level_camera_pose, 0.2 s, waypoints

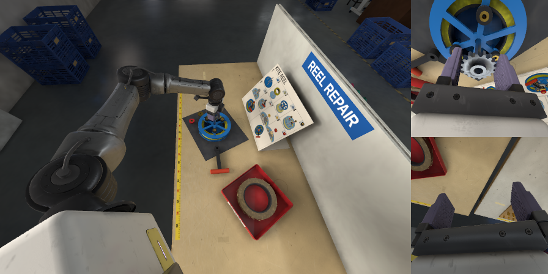R 398 378 -190, 0 100 0, 61 0 -79, 94. L 48 603 489, 0 100 0, 52 0 85, 53. Head 52 60. Camera 739, 0 87 49, 100 0 0
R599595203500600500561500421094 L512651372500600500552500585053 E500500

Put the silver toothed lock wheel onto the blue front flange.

L512652372500600500552500585043 E499500
